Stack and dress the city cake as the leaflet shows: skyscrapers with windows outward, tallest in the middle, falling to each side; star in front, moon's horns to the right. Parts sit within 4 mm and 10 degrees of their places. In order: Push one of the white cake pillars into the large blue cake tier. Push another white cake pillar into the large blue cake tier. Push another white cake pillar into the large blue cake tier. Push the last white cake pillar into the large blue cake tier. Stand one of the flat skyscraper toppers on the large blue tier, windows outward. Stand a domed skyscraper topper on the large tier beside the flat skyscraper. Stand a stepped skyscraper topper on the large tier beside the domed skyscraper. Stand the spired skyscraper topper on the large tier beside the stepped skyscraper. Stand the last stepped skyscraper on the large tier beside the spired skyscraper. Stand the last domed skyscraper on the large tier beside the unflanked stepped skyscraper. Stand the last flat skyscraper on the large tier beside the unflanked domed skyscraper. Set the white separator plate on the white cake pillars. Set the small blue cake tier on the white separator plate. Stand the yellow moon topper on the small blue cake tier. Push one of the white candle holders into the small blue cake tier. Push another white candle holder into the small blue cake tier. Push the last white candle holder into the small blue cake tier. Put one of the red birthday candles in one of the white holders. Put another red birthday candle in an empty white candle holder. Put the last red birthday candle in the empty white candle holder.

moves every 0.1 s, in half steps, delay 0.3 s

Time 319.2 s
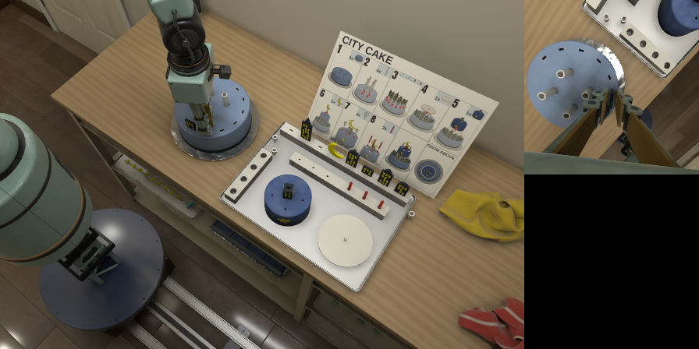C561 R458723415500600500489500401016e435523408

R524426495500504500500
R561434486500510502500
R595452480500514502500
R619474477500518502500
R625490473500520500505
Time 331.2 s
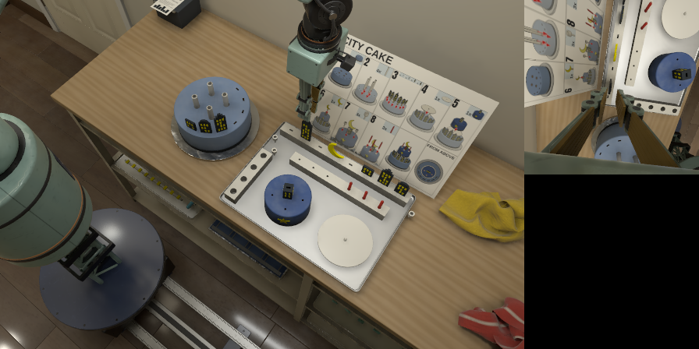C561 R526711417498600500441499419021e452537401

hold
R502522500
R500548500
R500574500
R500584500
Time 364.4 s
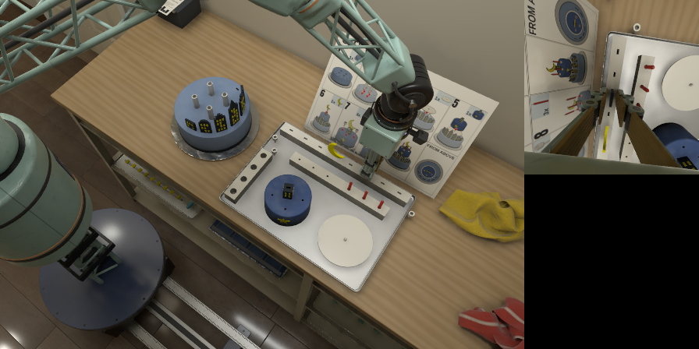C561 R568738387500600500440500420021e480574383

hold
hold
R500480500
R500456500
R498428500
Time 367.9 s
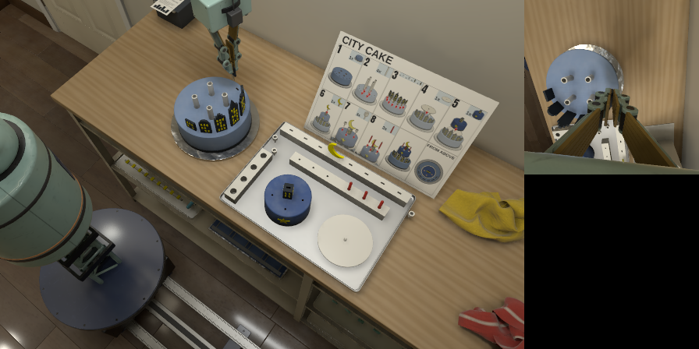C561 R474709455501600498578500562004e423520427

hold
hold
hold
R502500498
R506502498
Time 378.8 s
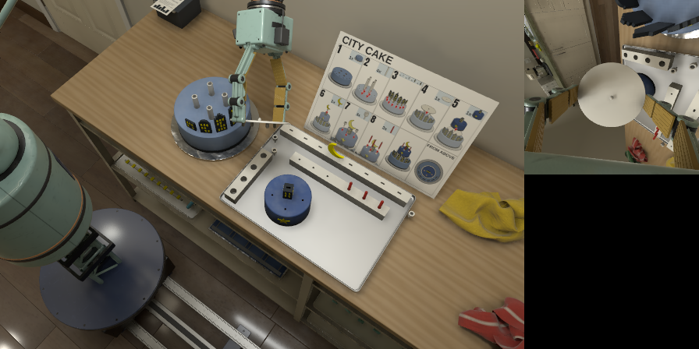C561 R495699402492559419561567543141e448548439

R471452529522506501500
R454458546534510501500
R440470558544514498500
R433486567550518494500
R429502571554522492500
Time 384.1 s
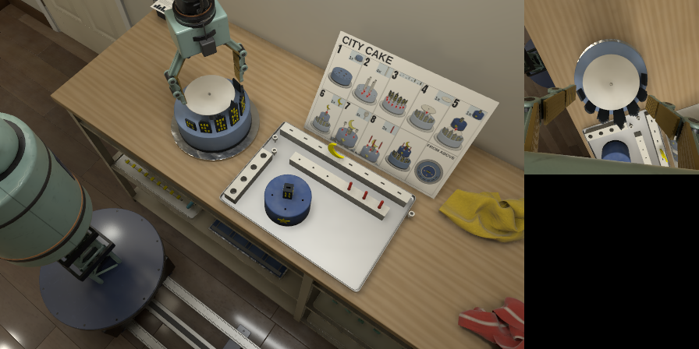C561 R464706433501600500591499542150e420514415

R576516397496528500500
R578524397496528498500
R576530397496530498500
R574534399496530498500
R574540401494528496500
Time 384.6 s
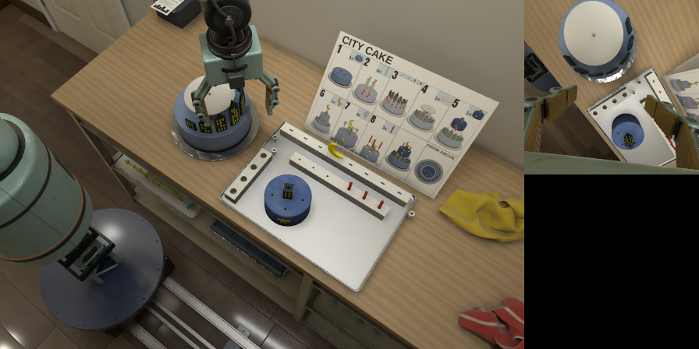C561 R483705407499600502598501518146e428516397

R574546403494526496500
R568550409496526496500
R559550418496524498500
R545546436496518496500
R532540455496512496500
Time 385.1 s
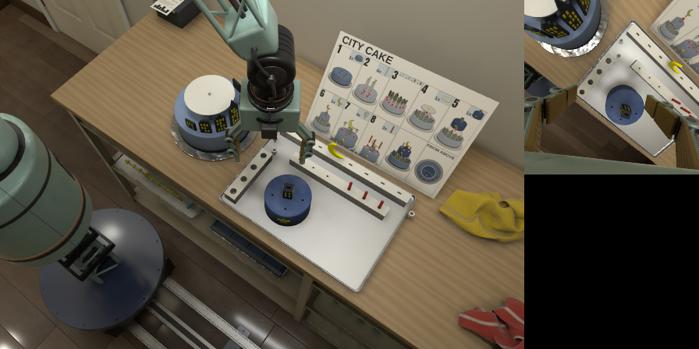C561 R502715382498600502600502492146e443526381

R517532475
R508522488496502496500
R502512496
hold
hold
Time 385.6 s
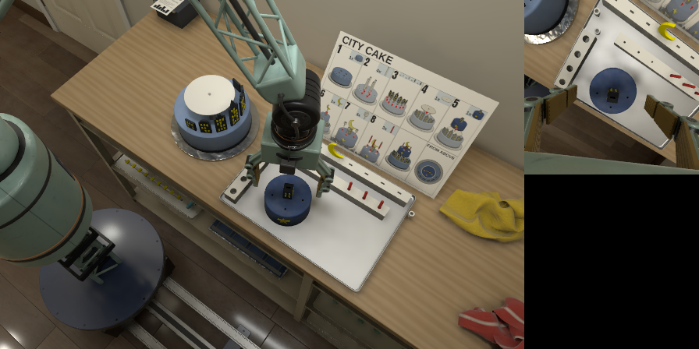C561 R511725369498600501598502480146e454537371

hold
R500524500
R502548500
R502568498
R500568498
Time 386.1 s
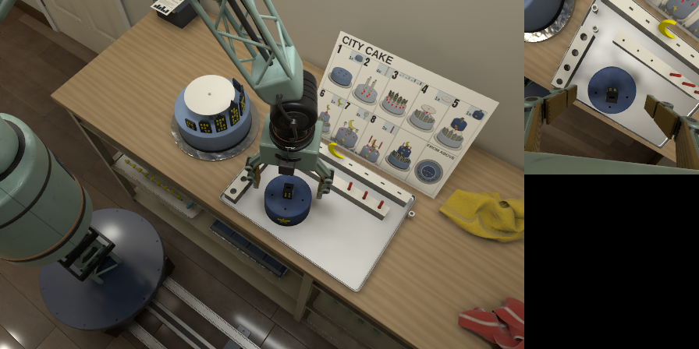C561 R512726369500600500598500480146e455538371

R500552500
R502532500
R498512500
R500504500
hold
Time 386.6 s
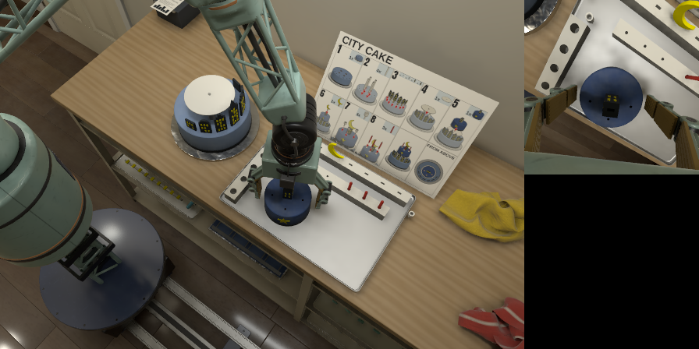C561 R512741369499600500598501480146e464548371

R500500500500500500460
R500500500500500500460
R500500500500500500460
R500500500500500500460
R500500500500500500469
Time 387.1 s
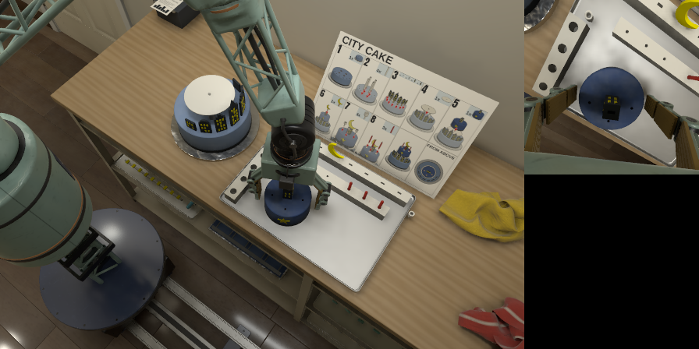C561 R512742369500600500598500480146e465549371

R500500500
hold
hold
hold
hold
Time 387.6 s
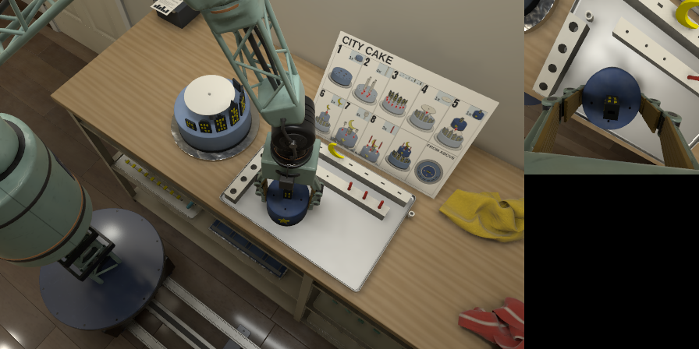C561 R512742369500600500598500480107e465549371

hold
R500482500
R500462500
R498432502
R494410508500496500500
R485396519500492500500
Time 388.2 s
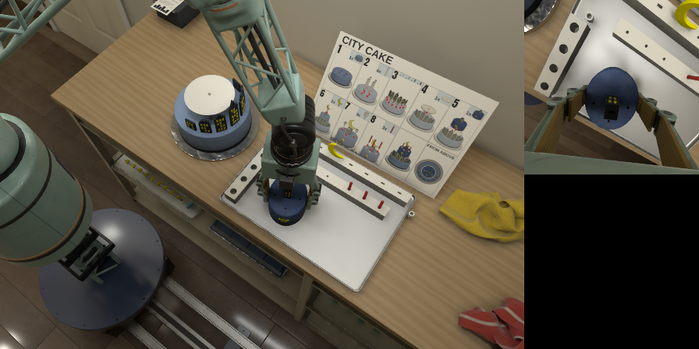C561 R512740369500600500598500480101e464549371

R477394533500486500500
R468400547500480502500
R460408554500476502500
R454418562500474502500
R449426568500472502500
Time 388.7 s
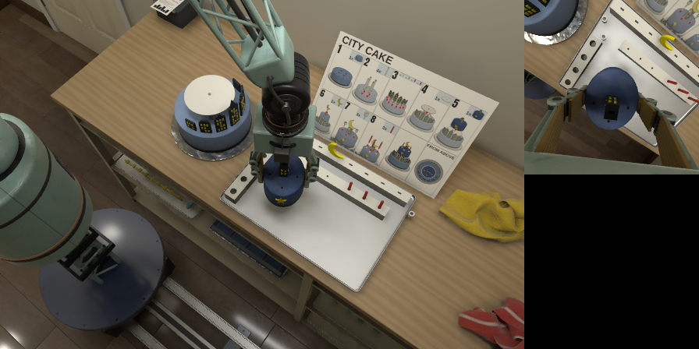C561 R508716374501600500599499488101e450532374

R445434572500470504500
R443440574502468504500
R443446578502466502500
R441452580502466504500
R439460582502466504500
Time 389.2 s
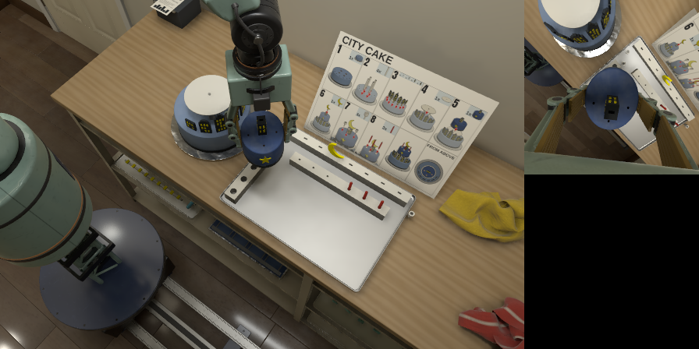C561 R495697391501600499599499513101e430516385

R439468582502466504500
R437476584502464502500
R437484586504464504500
R437498586504464504500
R439514584502464504500
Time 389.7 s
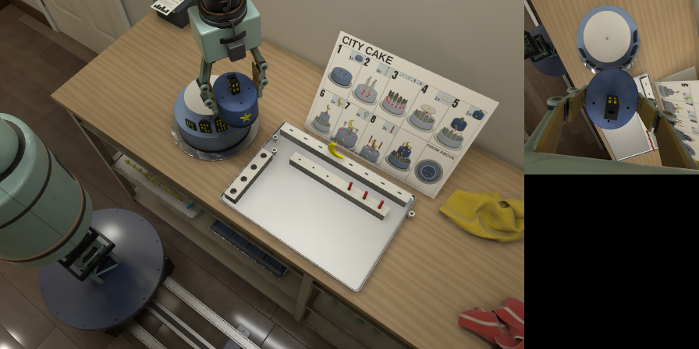C561 R479686412501600498590500543101e413506395

R443538578502468502500
R449556568504472504500
R466566545504480504500
R481564525504488502500
R492548510
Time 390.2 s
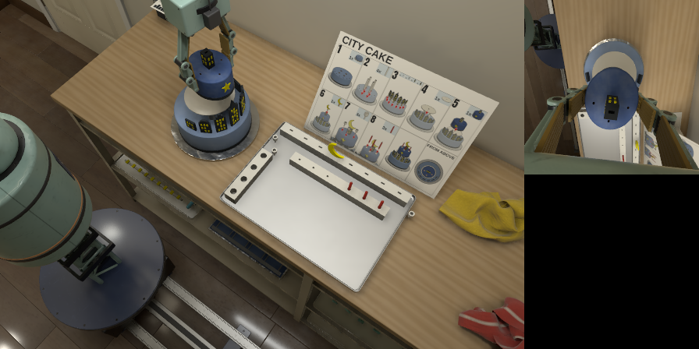C561 R463690433501600498572501569101e406505408

R498528504
R498510500
hold
hold
R500498500
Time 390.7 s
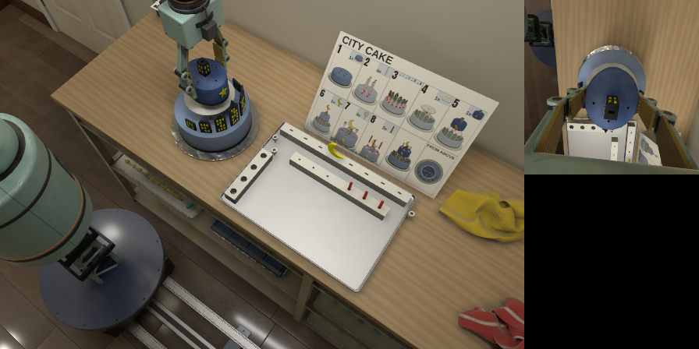C561 R460703438500600499567500574101e414511416

R500502500
R500506500
R500508500
R500508500
R498506500
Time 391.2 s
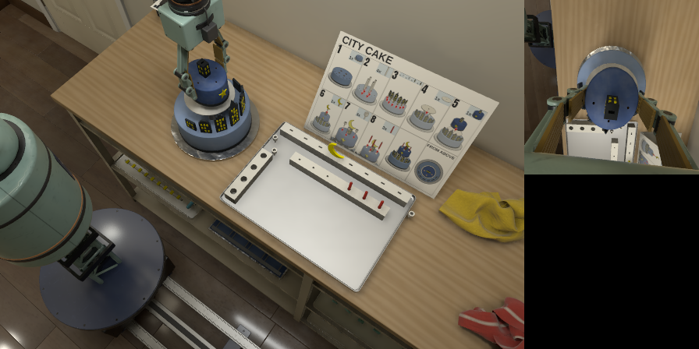C561 R459704438500600500567500574100e415512416

R498506500
R500508500
R500510500
hold
hold
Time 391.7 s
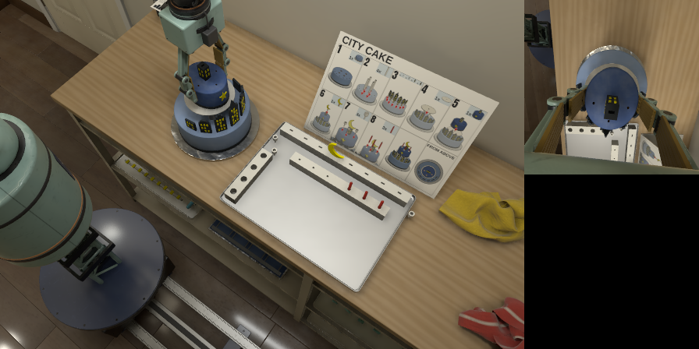C561 R459707438500600500567500574101e417513417

hold
hold
hold
hold
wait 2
R500500500500500500535
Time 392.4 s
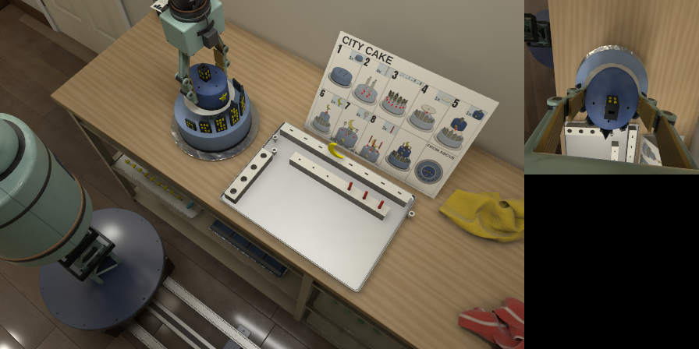C561 R459708438500600500567500574100e419514418

hold
hold
hold
hold
hold
hold
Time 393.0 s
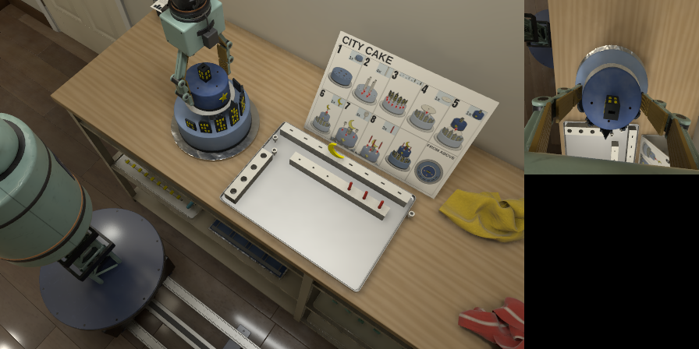C561 R459708438500600500567500574135e419514418

hold
R502478500
R506454498500502500500
R524434489500512500500
R551432478500526502500
R583446467500540502500
R602464458500548502500
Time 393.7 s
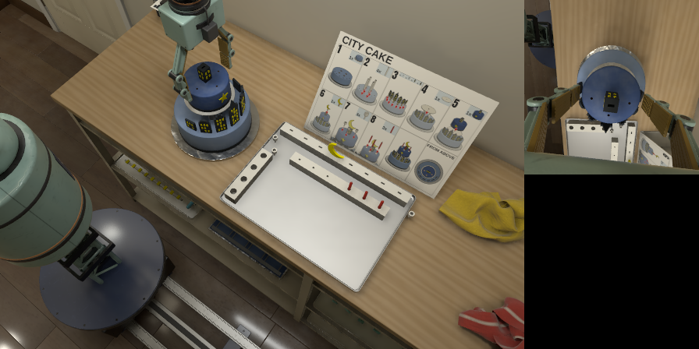C561 R460701438500600500568500573136e415512416

R612486454498554500500
R614498452498556500460
R614508454498554498460
R616516454498554496460
R612524452498554496460
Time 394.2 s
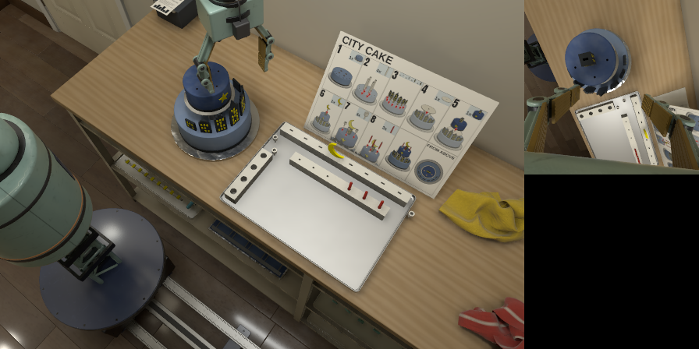C561 R484691428498600501591501541136e417510406

R612530452498554496460
R610536454496552496470
R608542456496552496500
R608550456498552494500
R604560456498550494500
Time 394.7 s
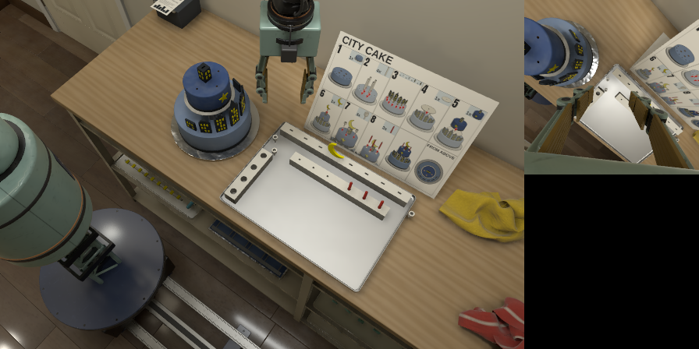C561 R513696417497600501600503492074e436522400

R596570460498546494500
R583576465498540494500
R561574474498528494500
R537566483498518494500
R518548493
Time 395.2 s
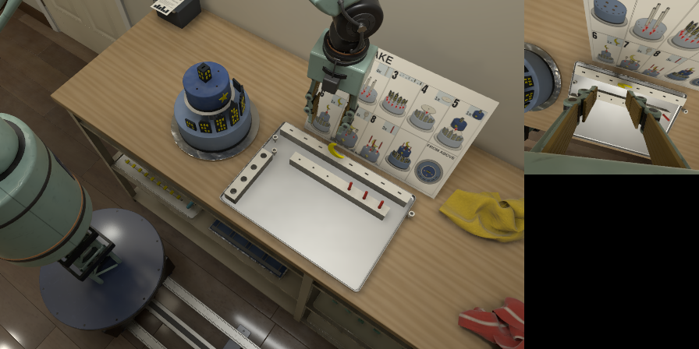C561 R539710406497600501586503450066e457541394

R506530496
R500514500
hold
hold
R500500500500502498500
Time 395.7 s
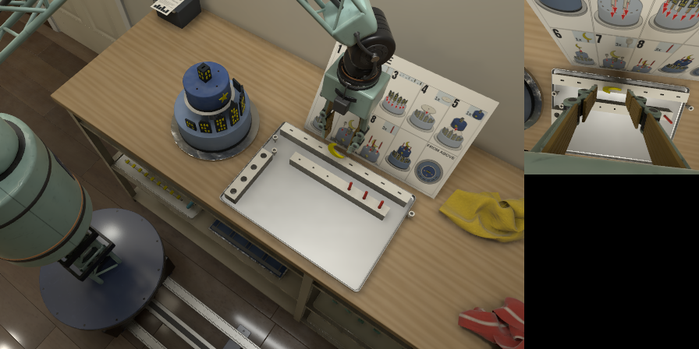C561 R546723403498600500580501440066e467553393

hold
hold
R500522498
R500544498
R500564498
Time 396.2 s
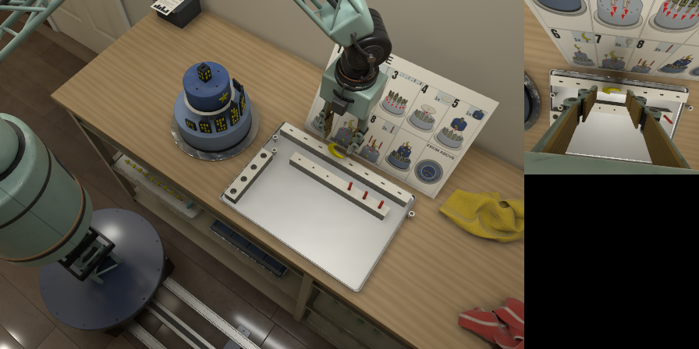C561 R546723403500600500580500440066e467553393

R500562500
R500548500
R500530500
R500512500
hold
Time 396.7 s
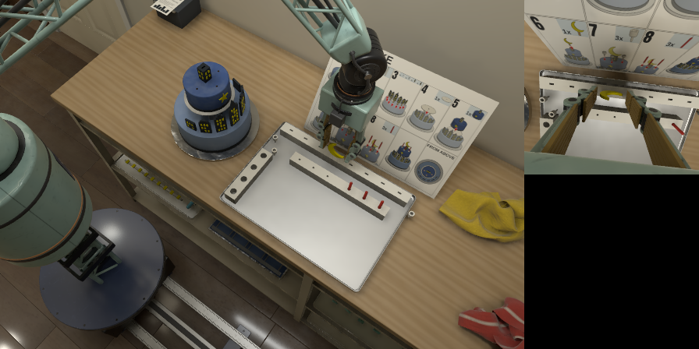C561 R547736403499600500580501440066e472560393

hold
R500498500500500500474
R500500500
hold
hold
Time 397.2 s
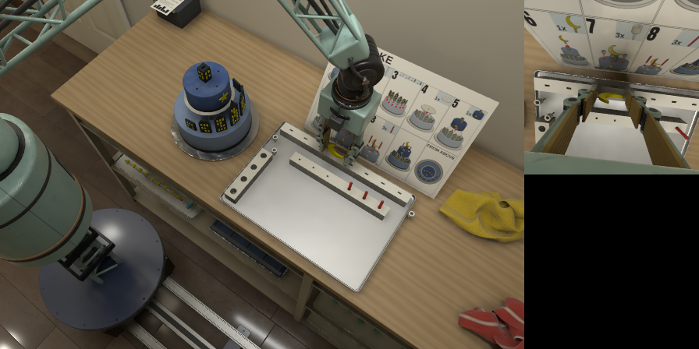C561 R547739403500600500580500440066e473562394

hold
hold
hold
hold
R500478500
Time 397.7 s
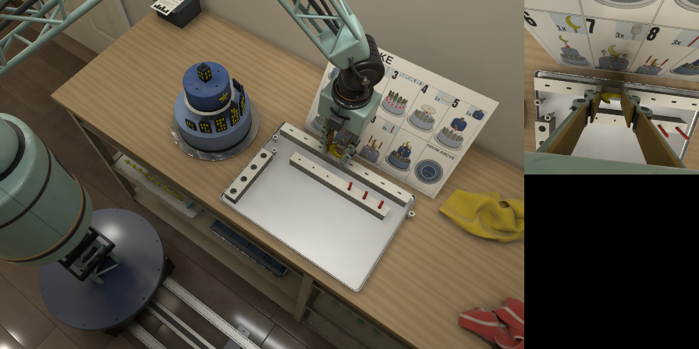C561 R547739403500600500580500440042e473562394

R498454500
R496424502500498500500
R490412506500494500500
R467402515500482500500
R441400524500472502500
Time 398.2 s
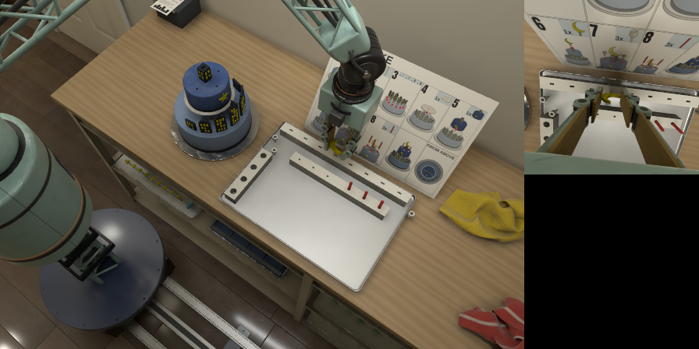C561 R546732403500600500580500440041e471559393

R423408533500464502500
R413418537500458502500
R406428538498454504500
R404434538498454506500
R404442540500454506500
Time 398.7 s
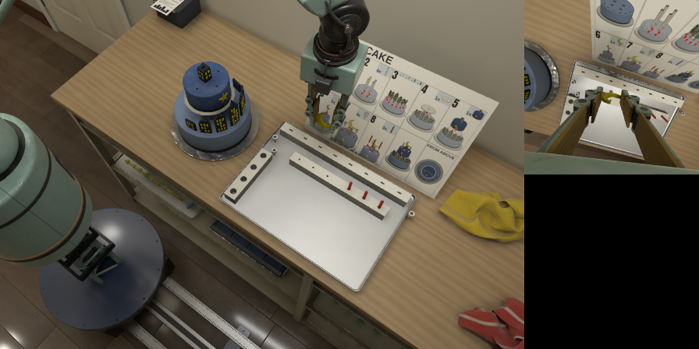C561 R533707408502600500591498459041e455538395

R402444540500452506500
R398446542500452506500
R398450542500452506500
R398454542500450506500
R398456542500450506500
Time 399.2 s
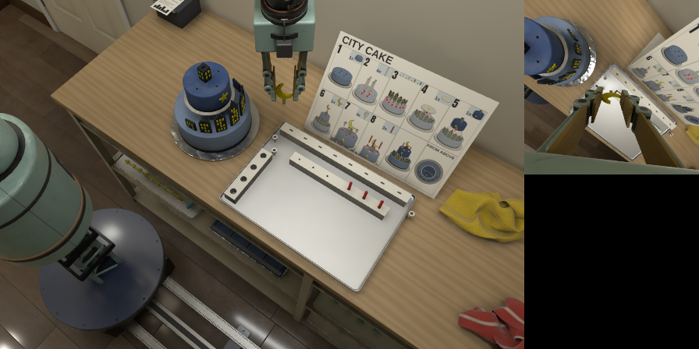C561 R508691419502600500600498502041e432519400

R396458542500450506500
R396462542500450506500
R400470542502452506500
R406478540502454506500
R423488531502462506500
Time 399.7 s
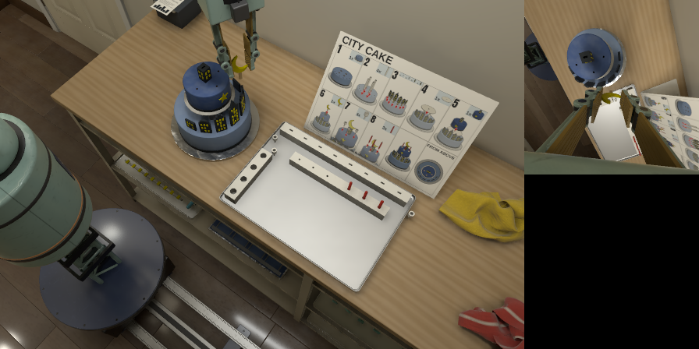C561 R480679430502600499589498545041e409505403

R443498524500472506500
R467508515500484506500
R484510507502492504500
R494508502
R498504500
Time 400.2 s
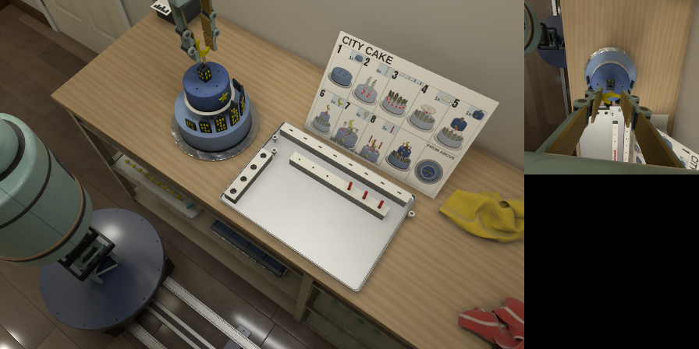C561 R460675438502600499569499573041e393499405

hold
R500500500500500502500
hold
hold
hold
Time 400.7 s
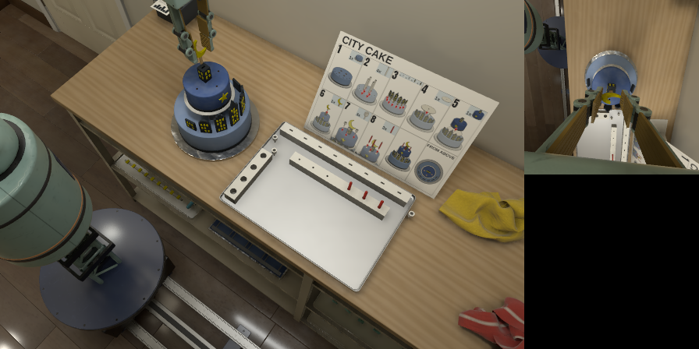C561 R459676439500600500567500574041e393499406

R502504500
R502510498502502498500
R504512498
R502510498
R502510500
R500512500
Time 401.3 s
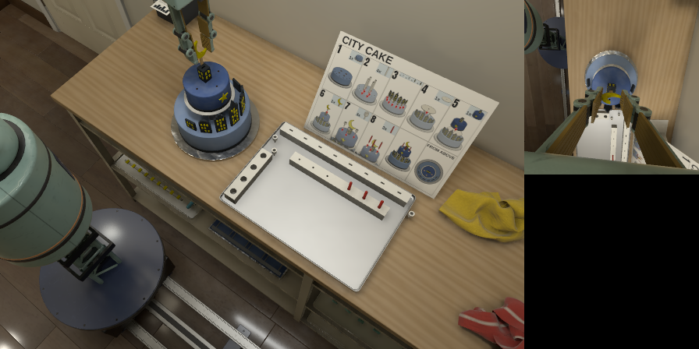C561 R459677439500600500568500574041e394499406

R498512500
R498512500
R500512500
R500512500
R502512500
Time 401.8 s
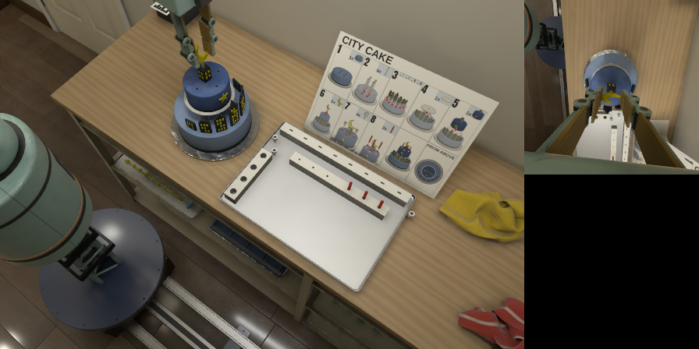C561 R460680439501600501568499573041e396500407

R500510500
R500510500
R500512500
hold
R500504500
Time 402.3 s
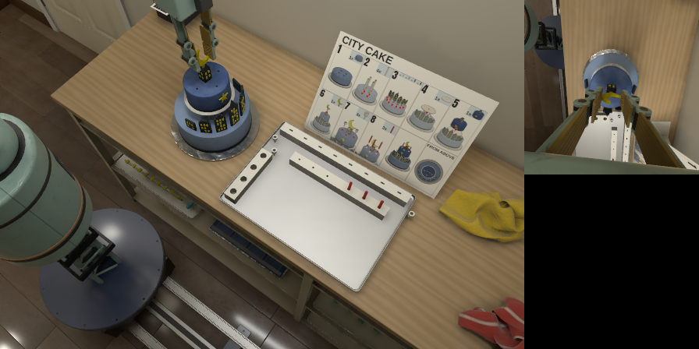C561 R460683439501600501568499573041e399502408

hold
hold
R500500500500500500523
hold
hold
